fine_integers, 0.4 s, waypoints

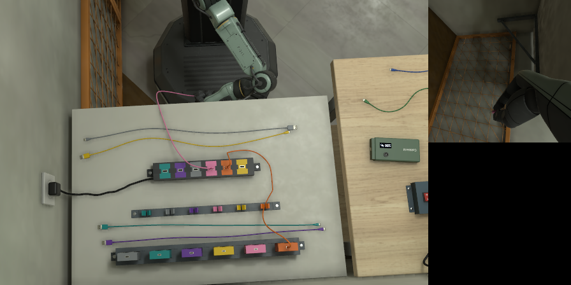R 314 -73 662, -47 -62 -63, 76 -65 7, 0, tips 15 44 149, 23 60 150, 8 54 75, -13 52 68. Base. Camera 803 -51 2269, -20 1 -98, 5 100 0
31377,-7317,66234,23009,10133,-10423,0,1530,4390,14897,2283,6017,14973,826,5397,7532,-1332,5205,6773,0,0,0

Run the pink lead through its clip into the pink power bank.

28417,-9152,66578,26026,10885,-11588,40,2167,6453,14216,2628,4192,14183,827,5360,7535,-1331,5214,6776,6,0,-3
